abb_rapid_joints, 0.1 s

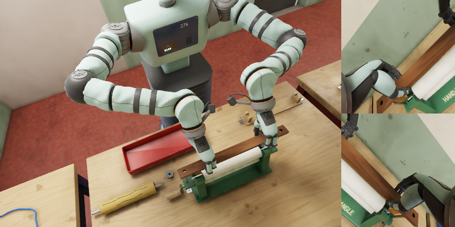R joints 96 50 -88 97 83 -77 100, 569 -102 218, 0 0 -100, 100 0 0, 24, tips 12 21 104, 17 58 105, 3 59 105. L joints 73 39 -54 95 77 -104 96, 570 88 218, 0 0 -100, -100 -1 0, 25, tips 13 -18 105, 18 -56 106, 3 -56 105. Torso joints 291. Base. Camera 777 -208 796, -60 9 -80, 34 93 -15
T_ROB_R: MoveAbsJ [96.1,49.9,-88.2,97.5,83.3,-76.8,99.8], vmax, fine, tool0;
T_ROB_R: g_MoveTo 24.3;
T_ROB_R: Set_thumb [12.2,21.4,104.2];
T_ROB_R: Set_index [17.0,57.9,104.7];
T_ROB_R: Set_middle [3.1,58.5,104.7];
T_ROB_L: MoveAbsJ [72.7,39.3,-53.7,95.4,77.4,-104.4,96.3], vmax, fine, tool0;
T_ROB_L: g_MoveTo 25.4;
T_ROB_L: Set_thumb [13.0,-18.3,104.7];
T_ROB_L: Set_index [17.7,-56.0,105.6];
T_ROB_L: Set_middle [3.4,-56.5,105.4];
Set_torso [291.2];
Set_base [0.0,0.0,0.0];

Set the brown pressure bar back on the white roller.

T_ROB_R: MoveAbsJ [96.1,49.9,-88.2,97.6,83.2,-76.9,100.0], vmax, fine, tool0;
T_ROB_R: g_MoveTo 9.7;
T_ROB_R: Set_thumb [14.8,45.6,95.0];
T_ROB_R: Set_index [16.7,40.6,98.9];
T_ROB_R: Set_middle [3.5,49.7,101.5];
T_ROB_L: MoveAbsJ [72.7,39.4,-53.7,95.5,77.4,-104.5,96.4], vmax, fine, tool0;
T_ROB_L: g_MoveTo 9.8;
T_ROB_L: Set_thumb [14.0,-37.8,99.2];
T_ROB_L: Set_index [17.1,-43.5,102.0];
T_ROB_L: Set_middle [3.3,-50.0,102.9];
Set_base [-0.1,0.1,0.0];
